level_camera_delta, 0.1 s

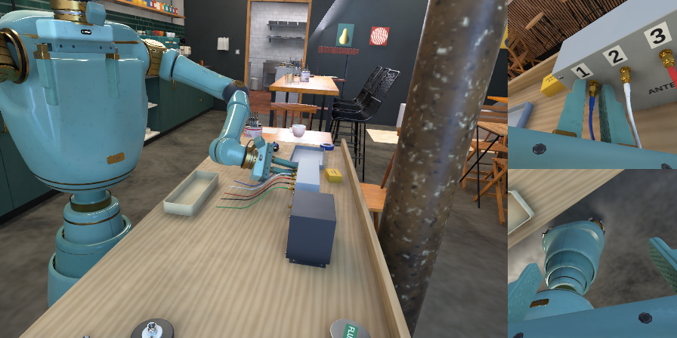R -304 94 598, 0 100 0, -50 0 -87, 110. L 132 334 903, 96 26 10, -13 73 -67, 15. Base. Camera 1255, 2 35 94, 100 -5 0

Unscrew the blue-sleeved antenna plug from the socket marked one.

R500500501 L499500500524499495495 B500500500
